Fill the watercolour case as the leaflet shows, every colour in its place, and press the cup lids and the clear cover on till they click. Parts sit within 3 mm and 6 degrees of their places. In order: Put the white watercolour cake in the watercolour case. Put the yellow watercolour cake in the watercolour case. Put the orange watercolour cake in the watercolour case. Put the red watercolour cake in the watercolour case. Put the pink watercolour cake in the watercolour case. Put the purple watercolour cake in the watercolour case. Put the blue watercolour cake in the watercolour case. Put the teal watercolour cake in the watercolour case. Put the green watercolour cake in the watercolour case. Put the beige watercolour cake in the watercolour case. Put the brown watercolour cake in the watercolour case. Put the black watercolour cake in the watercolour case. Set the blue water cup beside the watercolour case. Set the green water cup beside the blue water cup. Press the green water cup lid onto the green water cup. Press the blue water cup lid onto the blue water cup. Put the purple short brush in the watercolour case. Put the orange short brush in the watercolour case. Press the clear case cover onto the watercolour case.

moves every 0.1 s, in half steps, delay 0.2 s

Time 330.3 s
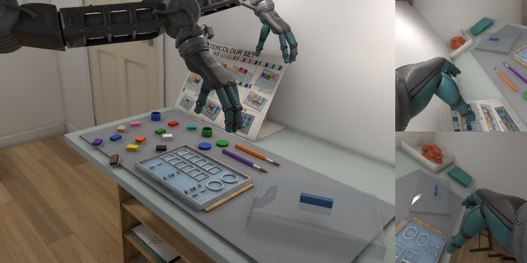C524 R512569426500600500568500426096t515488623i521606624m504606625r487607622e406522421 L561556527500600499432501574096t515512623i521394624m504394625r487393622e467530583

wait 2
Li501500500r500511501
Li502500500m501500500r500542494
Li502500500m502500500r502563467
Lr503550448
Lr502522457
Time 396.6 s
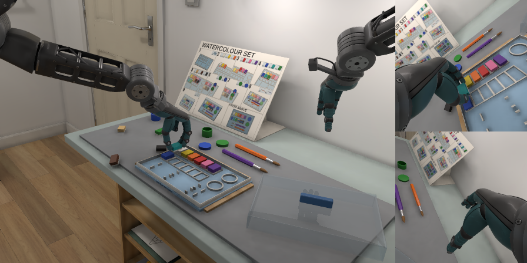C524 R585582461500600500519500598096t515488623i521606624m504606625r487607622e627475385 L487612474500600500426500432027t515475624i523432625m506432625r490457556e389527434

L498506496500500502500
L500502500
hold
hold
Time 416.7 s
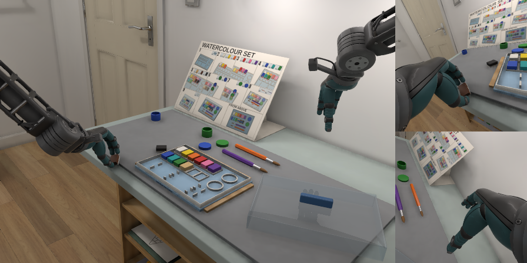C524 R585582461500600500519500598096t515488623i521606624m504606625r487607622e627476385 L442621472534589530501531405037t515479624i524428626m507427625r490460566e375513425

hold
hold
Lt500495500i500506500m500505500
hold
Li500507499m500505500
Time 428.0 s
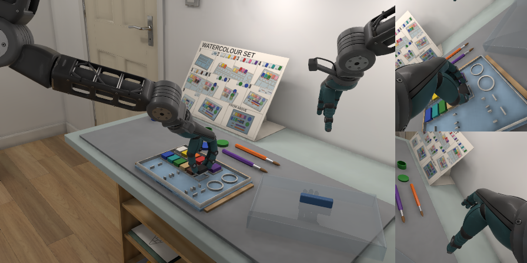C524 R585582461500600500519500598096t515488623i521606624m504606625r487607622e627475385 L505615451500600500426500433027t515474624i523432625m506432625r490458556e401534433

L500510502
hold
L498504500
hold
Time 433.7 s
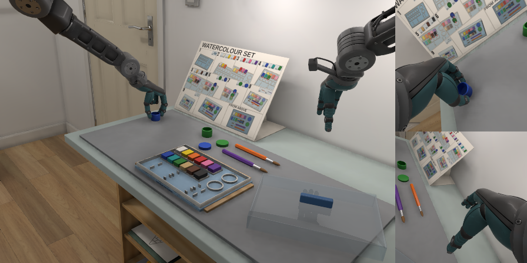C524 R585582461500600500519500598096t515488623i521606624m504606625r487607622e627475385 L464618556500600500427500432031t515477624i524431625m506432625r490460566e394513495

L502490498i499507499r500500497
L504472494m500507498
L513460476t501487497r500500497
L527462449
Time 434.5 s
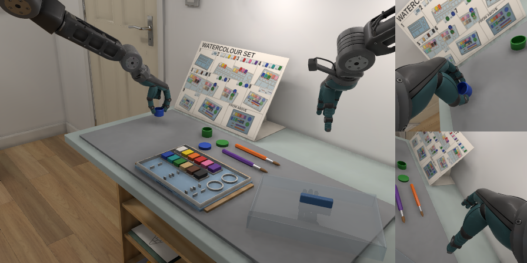C524 R585582461500600500519500598096t515488623i521606624m504606625r487607622e627475385 L470611544500600500427500432029t515475624i524431625m506432625r490459558e388515486

L565500388
L563500385
L565500386r500499499
L565500386
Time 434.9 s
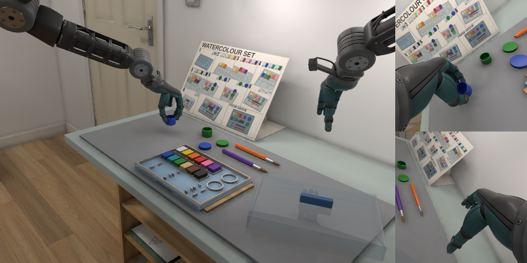C524 R585582461500600500519500598096t515488623i521606624m504606625r487607622e627475385 L485610519500600500427500432029t515475624i524431625m506432625r490458557e390523474

L565500386e531536443
L563500387
L565500388
L565502386
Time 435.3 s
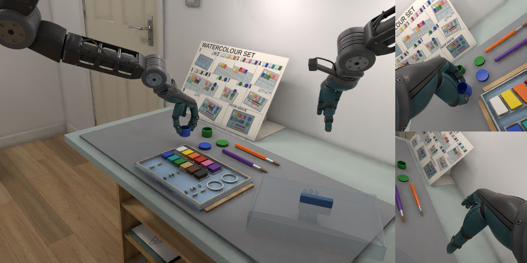C524 R585582461500600500519500598096t515488623i521606624m504606625r487607622e627475385 L496610499500600500427500432029t515475624i524431625m506432625r490457556e396531462

L565500386
L563500387e550524437
L561500389e549520441
L559500395e549514443
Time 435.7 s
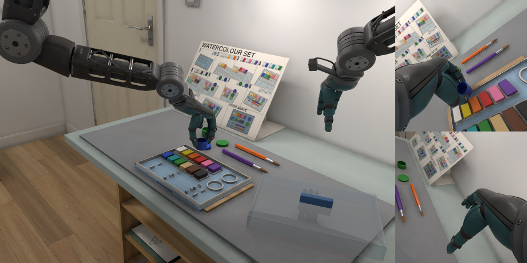C524 R585582461500600500519500598096t515488623i521606624m504606625r487607622e627476385 L510611474499600500427499432029t515475624i524431625m506432625r490457556e405537449

L552500407e547510447
L544504423
L533512441
L521520462
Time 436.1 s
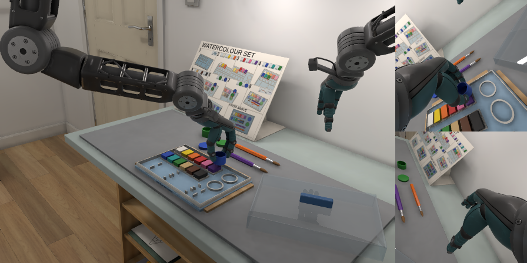C524 R585582461500600500519500598096t515488623i521606624m504606625r487607622e627476385 L520611457499600500427499432029t515475624i524431625m506432625r490457556e415539438

L510520480
hold
hold
L500500500
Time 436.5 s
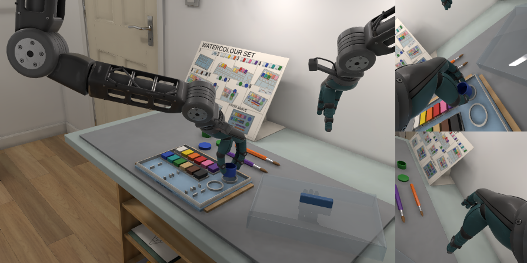C524 R585582461500600500519500598096t515488623i521606624m504606625r487607622e627476385 L524614450499600500427499432029t515475624i524431625m506432625r490457556e418540435

hold
L500502500
L500506500
L500512498
L500514498
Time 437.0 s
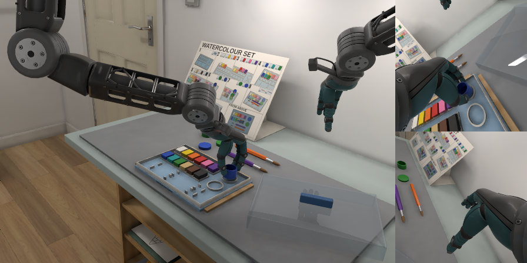C524 R585582461500600500519500598096t515488623i521606624m504606625r487607622e627475385 L524615449499600500427499432029t515475624i524431625m506432625r490457556e418540435

L500510500
L500506500
L500504500
hold
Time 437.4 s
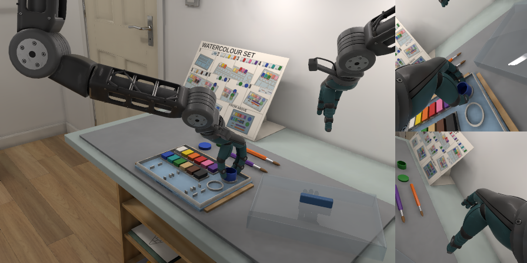C524 R585582461500600500519500598096t515488623i521606624m504606625r487607622e627475385 L524617449499600500427499432029t515475624i524431625m506432625r490457556e419540435

L500502500
hold
hold
L500500500t502490498i499506499m500505498
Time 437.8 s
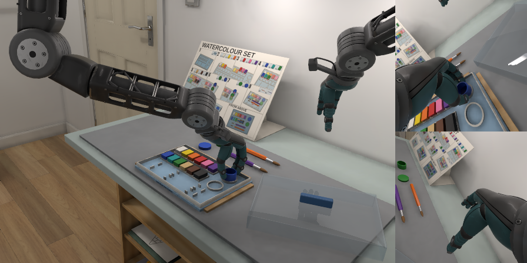C524 R585582461500600500519500598096t515488623i521606624m504606625r487607622e627475385 L524617449500600500427500432029t515475624i524431625m506432625r490457556e419540435

Lt500497500i500502500m500502500
L498498500t500501500i500499500m500499500
L498496500t500503500i500497500m500497500
L498482504t500504500i500495500m500495500
L498466514t500506500i500494500m500493500r500502504
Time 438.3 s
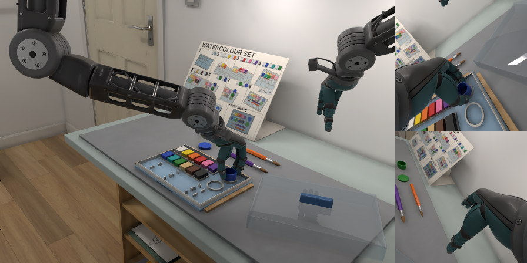C524 R585582461500600500519500598096t515488623i521606624m504606625r487607622e627476385 L524617449500600500427499432032t515477624i524430626m506431625r490457556e419540435

L493464544t500503500m500495500r500501505
L488472574m500498500r500500506e481500544
L483486604r500501506e481500562
L479494618e482500570
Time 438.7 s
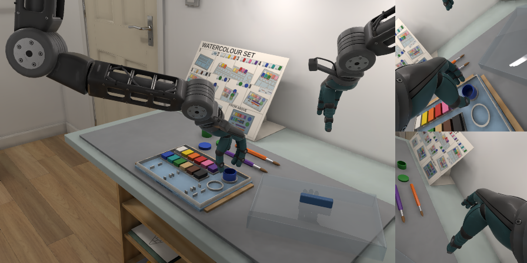C524 R585582461500600500519500598096t515488623i521606624m504606625r487607622e627475385 L523611455499600500427499432043t515482624i524424626m507424625r490459560e416539439

L477500623r500501503e482496570
L479500624e486494572
L479500624
L479500624
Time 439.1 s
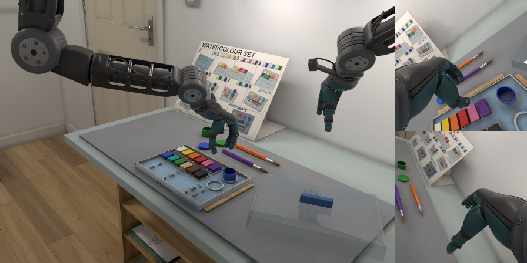C524 R585582461500600500519500598096t515488623i521606624m504606625r487607622e627475385 L518610481499600500427499432043t515482624i524424626m506424625r490460566e413539453

L477500625
L479500622
L479502614
L484504598e503482558
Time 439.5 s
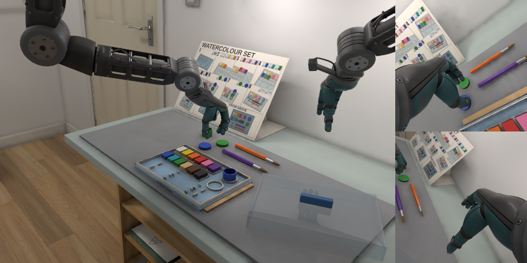C524 R585582461500600500519500598096t515488623i521606624m504606625r487607622e627475385 L514610503499600500427500432043t515482624i524424626m506424625r490460566e411536467

L486512572
L491518548
L495514522
hold
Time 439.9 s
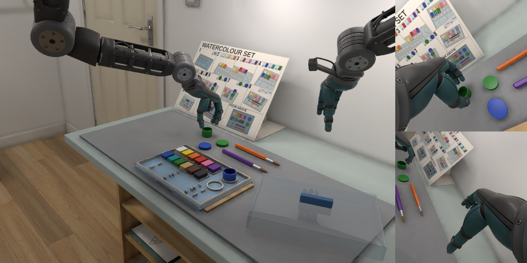C524 R585582461500600500519500598096t515488623i521606624m504606625r487607622e627475385 L511612521499600500427499432043t515482624i524424626m506424625r490460566e413534475

hold
hold
L500516498
L500528498
L500530498
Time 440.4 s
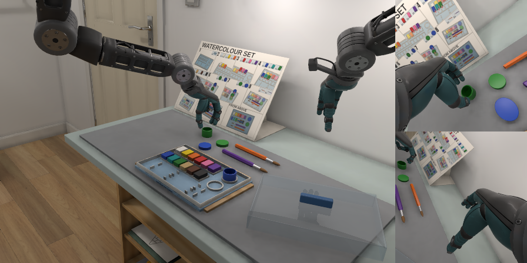C524 R585582461500600500519500598096t515488623i521606624m504606625r487607622e627475385 L511613522500600500427500432043t515482624i524424626m506424625r490460566e413534476

L500522498
L500516500
L500510500
hold
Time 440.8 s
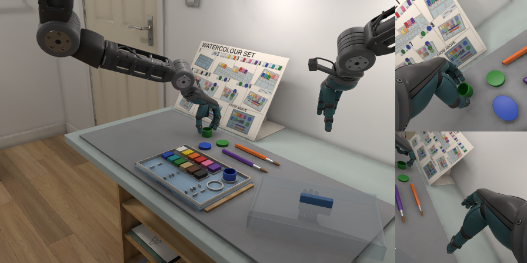C524 R585582461500600500519500598096t515488623i521606624m504606625r487607622e627476385 L511618522500600500427500432043t515482624i524424626m506424625r490460566e415535475

L500502500
L500500500
hold
hold
Lt500495500i500506500m500505500
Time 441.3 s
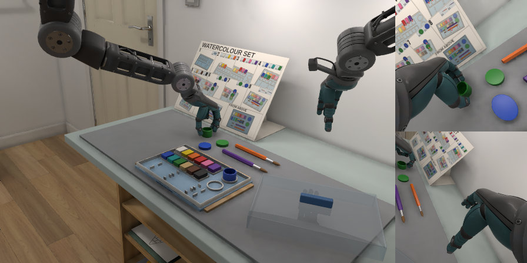C524 R585582461500600500519500598096t515488623i521606624m504606625r487607622e627475385 L511619522500600500427500432043t515482624i524424626m506424625r490460566e416535475

hold
Li500506500m500505500
Lt500496500i500506500m500505500
Li500506500m500505500
Lt500501500i500501500m500505500
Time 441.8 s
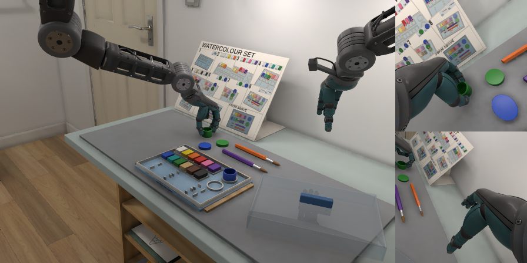C524 R585582461500600500519500598096t515488623i521606624m504606625r487607622e627475385 L511619522500600500427500432032t515478624i524431626m506430625r490460566e416535475

Lt500495499i499503499m500502499
Lt501488497i499505498m500503498r500500497
Lt501483496i499507498m500505497
Lt501485497r500500497
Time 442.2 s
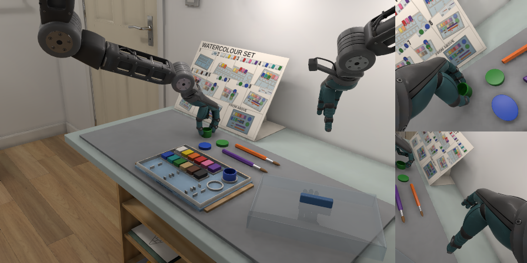C524 R585582461500600500519500598096t515488623i521606624m504606625r487607622e627475385 L511619522500600500427500432030t515478624i524433625m507432625r490460565e416535475

L500490500i499508498m499506498r500500497
L500470498
L500452484500504500500r500500497
L503446458500510500500
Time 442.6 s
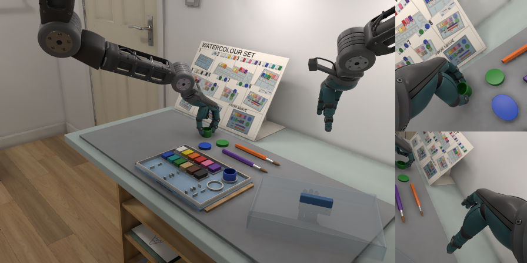C524 R585582461500600500519500598096t515488623i521606624m504606625r487607622e627475385 L511618522500600500427500432029t515476624i524432625m506432625r490460561e415534475

L504458426500518500500t502486497r500499497
L504476402500526500500e466494487
L503492388498530500500e470494485
L505498386498532500500r500499498e476496485
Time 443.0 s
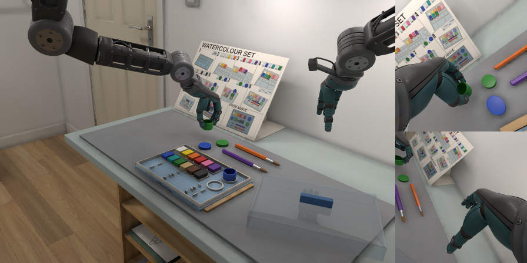C524 R585582461500600500519500598096t515488623i521606624m504606625r487607622e627475385 L511608512500600500421500439029t515476624i524432625m506432625r490459558e408533473

L505500384500534500500e482498486
L505500386500536500500
L503500388500536500500
L505500388498536500500
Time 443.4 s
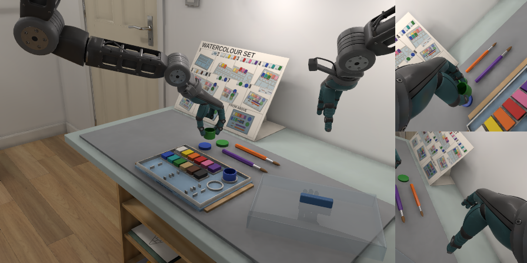C524 R585582461500600500519500598096t515488623i521606624m504606625r487607622e627475385 L512608489500600500409500458029t515476624i524432625m506432625r490458556e404533470

L505500384498534500500
L505500384498534500500
L505500388500532500500
L505502394500528500500
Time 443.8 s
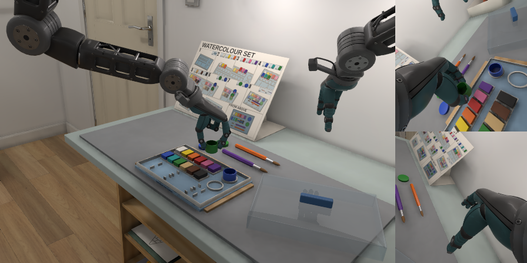C524 R585582461500600500519500598096t515488623i521606624m504606625r487607622e627475385 L513608466500600500402500481029t515476624i524432625m506432625r490458556e403533467

L504506406500522500500
L504516420498518500500
L503526444498512500500
L501532470e514506494
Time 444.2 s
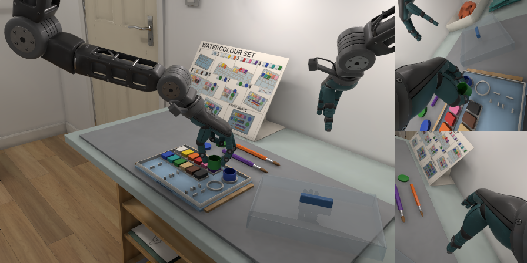C524 R585582461500600500519500598096t515488623i521606624m504606625r487607622e627475385 L514609444500600500400500501029t515476624i524432625m506432625r490458556e405535462

L500526488500502500500
L500514500
hold
hold
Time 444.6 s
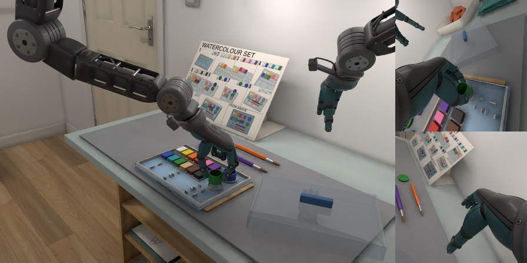C524 R585582461500600500519500598096t515488623i521606624m504606625r487607622e627475385 L514614440499600500400499504029t515476624i524432625m506432625r490458556e407536461

hold
L498508500
L498514500
L498514500
L500510500
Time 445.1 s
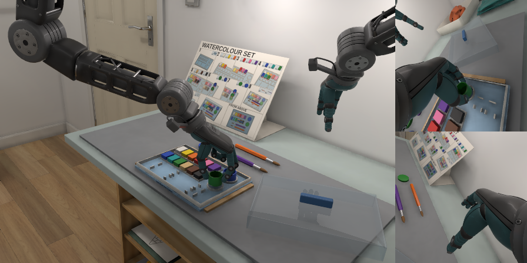C524 R585582461500600500519500598096t515488623i521606624m504606625r487607622e627475385 L514615440499600500400499504029t515476624i524432625m506432625r490458556e407536461

hold
L500504500
L500502500
L500502500
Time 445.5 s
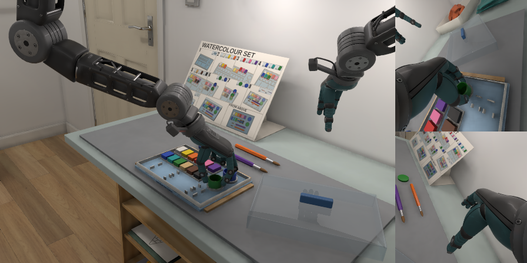C524 R585582461500600500519500598096t515488623i521606624m504606625r487607622e627475385 L514617440499600500400499504029t515476624i524432625m506432625r490458556e408536461

hold
hold
Lt500493499i499504499m500503499
L498498500t500499500i500501500m500501500
Lt500502500i500498500m500498500
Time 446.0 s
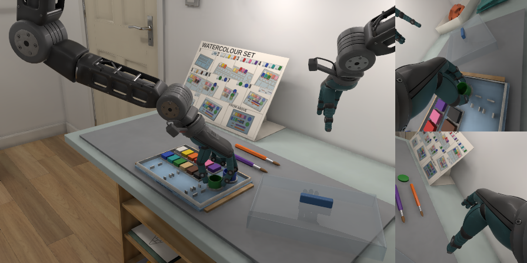C524 R585582461500600500519500598096t515488623i521606624m504606625r487607622e627475385 L514617440499600500400499504029t515476624i524432625m506432625r490458556e408536461

L498496500t500504500i500496500m500496500
L498482500t500506500i500492500m500493500r500501502
L500464500t500504500r500501505
L500452500i500496500r500502508
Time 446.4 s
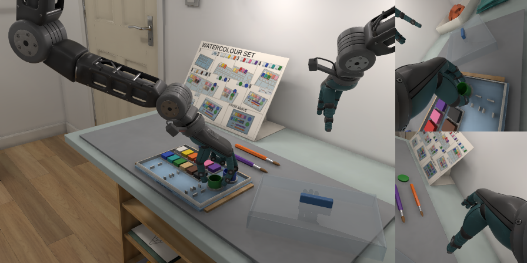C524 R585582461500600500519500598096t515488623i521606624m504606625r487607622e627475385 L514616440499600500400499504038t515481624i524428626m506427625r490458556e407536461

L500452502r500501506
L500468500i500501500r500500505
L500486500
hold
